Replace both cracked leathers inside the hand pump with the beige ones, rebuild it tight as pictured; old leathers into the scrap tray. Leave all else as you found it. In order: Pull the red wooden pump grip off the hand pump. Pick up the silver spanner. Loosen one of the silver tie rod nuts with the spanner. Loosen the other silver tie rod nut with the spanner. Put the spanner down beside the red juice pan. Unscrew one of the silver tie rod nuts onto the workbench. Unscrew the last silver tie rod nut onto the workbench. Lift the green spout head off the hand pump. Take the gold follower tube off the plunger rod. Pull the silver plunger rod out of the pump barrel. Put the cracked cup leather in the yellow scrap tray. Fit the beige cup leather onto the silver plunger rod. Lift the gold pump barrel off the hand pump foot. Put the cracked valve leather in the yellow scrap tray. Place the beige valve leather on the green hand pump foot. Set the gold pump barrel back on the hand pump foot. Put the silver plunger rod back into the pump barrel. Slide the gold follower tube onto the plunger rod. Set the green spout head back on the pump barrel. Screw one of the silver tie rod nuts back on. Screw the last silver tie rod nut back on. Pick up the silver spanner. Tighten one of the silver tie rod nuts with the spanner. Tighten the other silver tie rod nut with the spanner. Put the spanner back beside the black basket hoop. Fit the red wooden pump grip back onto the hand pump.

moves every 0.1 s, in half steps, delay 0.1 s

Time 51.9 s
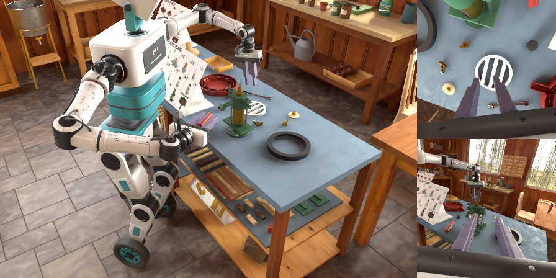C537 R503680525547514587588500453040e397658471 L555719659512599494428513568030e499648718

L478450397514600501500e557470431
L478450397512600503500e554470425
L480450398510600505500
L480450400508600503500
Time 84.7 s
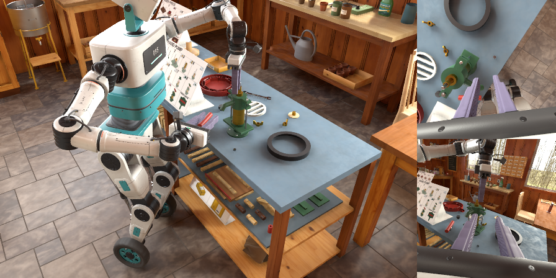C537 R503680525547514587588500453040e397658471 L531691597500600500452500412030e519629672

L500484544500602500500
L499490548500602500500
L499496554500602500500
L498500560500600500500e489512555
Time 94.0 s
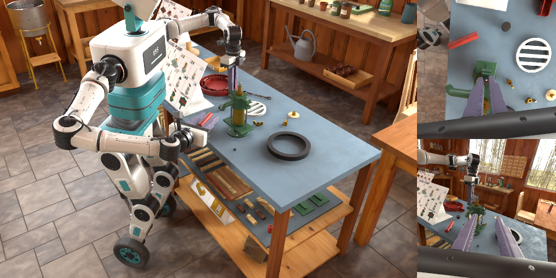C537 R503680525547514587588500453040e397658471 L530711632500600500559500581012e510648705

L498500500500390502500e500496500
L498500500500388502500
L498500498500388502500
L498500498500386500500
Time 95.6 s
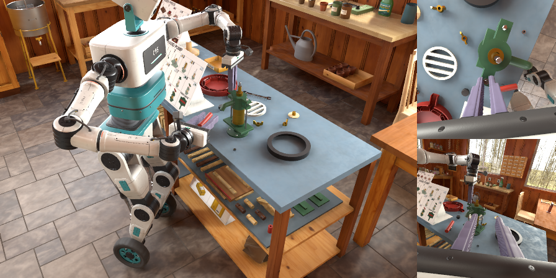C537 R503680525547514587588500453040e397658471 L530711632500600501469500405012e510645704

L502500498500388500500
L502500498500386500500
L502500498500386500500
L502500500500386500500
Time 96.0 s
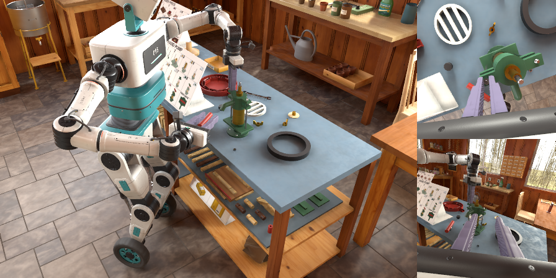C537 R503680525547514587588500453040e397658471 L530711632500600500552500415012e510645704

L502500500500386500500e498494504
L500500500500394500510
L500500500500436500508
L500500500500478500500
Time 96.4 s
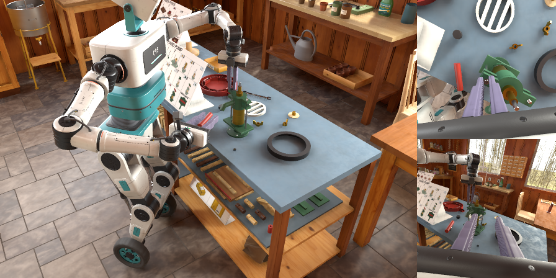C537 R503680524547514587588500453040e397658471 L530710632500600500598500478013e510645705

hold
hold
hold
hold
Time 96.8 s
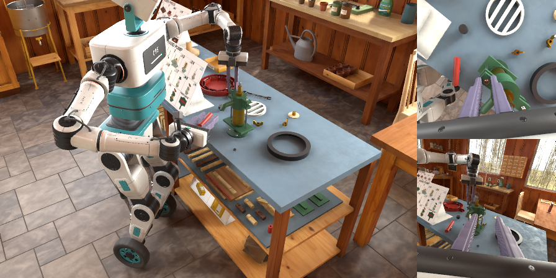C537 R503680524547514587588500453040e397658471 L530710632500600500598500482020e510645705

hold
L500500500500548500500
L500500500500598500500e500498500
L500500500500612500500
L500500500500612498500
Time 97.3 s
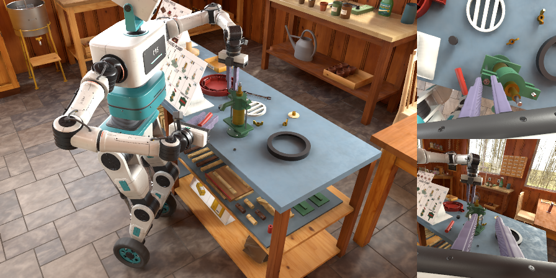C537 R503680524547514587588500453040e397658471 L530710632499600500572500431020e510645705

L500500500500614498500
L500500500500614500500
L500500500500614500500e500496498
L500500500500614500500
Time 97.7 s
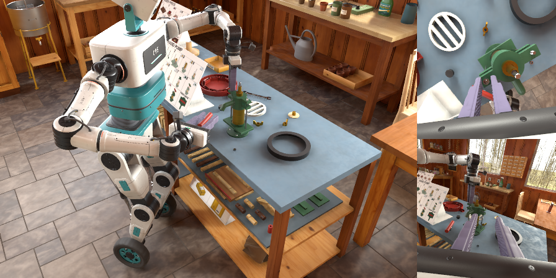C537 R503680524547514587588500453040e397658471 L530711632500600500493500400020e510645704

L500500500500614500500
L500500500500612500500
L500500500500612500500
L500500500500614500500
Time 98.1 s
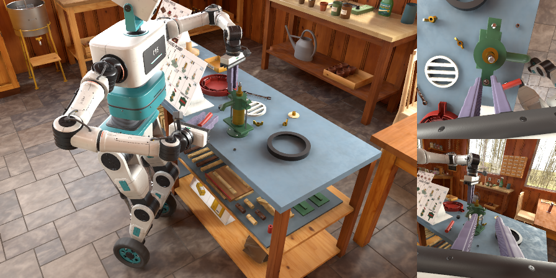C537 R503680524547514587588500453040e397658471 L530710632500600500419500441020e510647704

L500500500500614500500e500500500
L500500500500614500500
L502500500500614500500
L500502500500612500500
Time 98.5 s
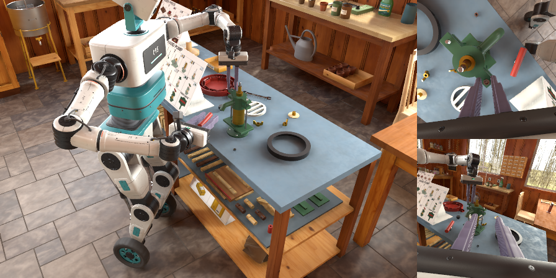C537 R503680524547514587588500453040e397657471 L530710632500600500403500524020e510647704

L500500500500612500500e498496504
L500500500500614500500
L500498500500614500500
L500500500500612500500
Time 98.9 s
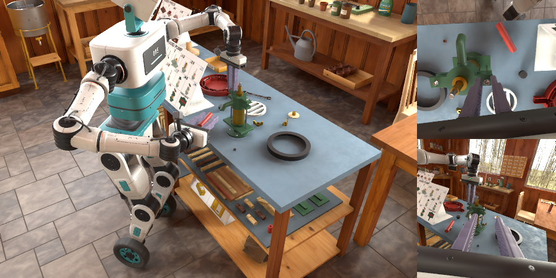C537 R503680524547514587588500453040e397658471 L530710632500600500456500590020e510647705

L500502500500612500500
L500500500500614500500e500498500
L500500500500614500500
L500500500500606500480
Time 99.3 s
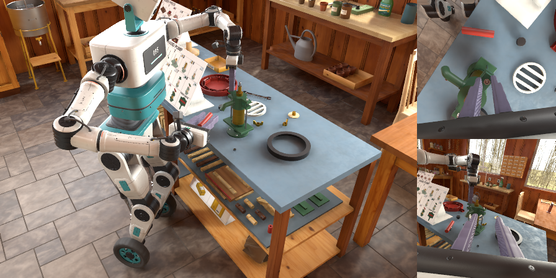C537 R503680524547514587588500453040e397658471 L530710632500600500530500595020e510648705

L500500500500564500500
L500500500500522498500
hold
hold
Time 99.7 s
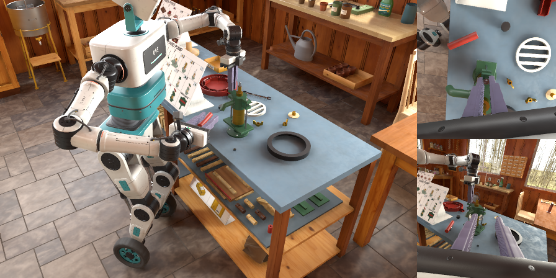C537 R503680525547514587588500453040e397658471 L530711632501600500565500576012e510648705

hold
L498500500500492502500
L500500500500452502500
L500500500500408500500
L498500500500390500500e500494498
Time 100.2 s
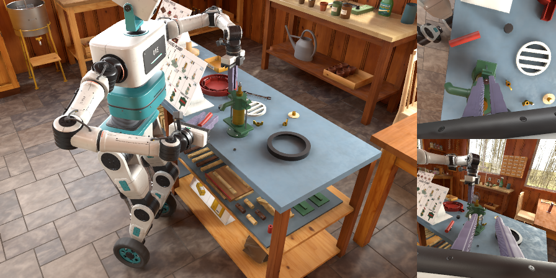C537 R503680524547514587588500453040e397658471 L530711632500600500543500590012e510649705

L498500500500386502500
L498500498500386502500
L498500498500388500500
L498500498498388500500e498492502
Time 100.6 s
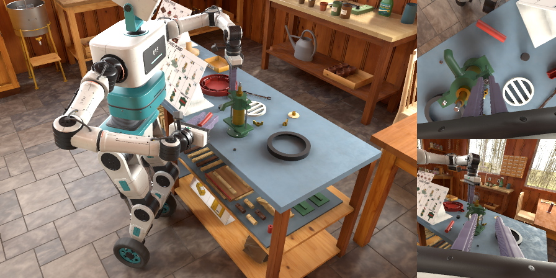C537 R503680525547514587588500453040e397658471 L530710632500600500469500595012e510648704

L498500498498386500500
L498500498498386500500
L500500498498388500500
L500500498498388500500
